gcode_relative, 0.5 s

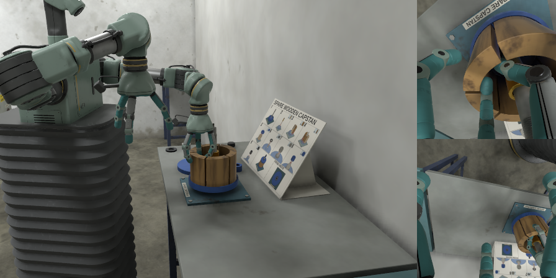R 384 -320 327, 0 0 -100, 0 100 0, 142, tips 0 -82 147, 71 41 147, -71 41 147. L 497 -13 145, 2 -2 -100, -28 96 -3, 38, tips 0 19 147, 37 -22 147, -16 -9 147. Base. Camera 678 -1242 599, -12 95 -30, 99 12 0

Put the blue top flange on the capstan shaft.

T2 G91 G1 X-6.5 Y7.4 Z40.4 A0.0 B0.0 C0.0 S67.7
T2 M100 (thumb) 0.0 23.3 -1.0
T2 M100 (index) -1.5 1.9 -1.0
T2 M100 (middle) -20.5 -12.0 0.0
